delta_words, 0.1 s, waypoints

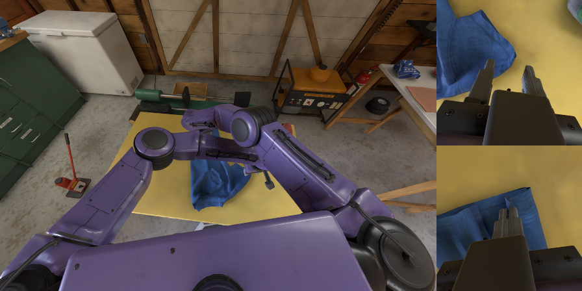R -51 653 497, 30 88 36, 94 -33 1, 2. L 152 632 254, -2 99 13, 99 0 15, 44. Base. Head -8 58. Camera 680, 0 85 53, 100 0 0

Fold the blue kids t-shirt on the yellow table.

R left 2 tipaway 0 open 2 L left 1 down 1 away 1 tipaway 0 B500500500
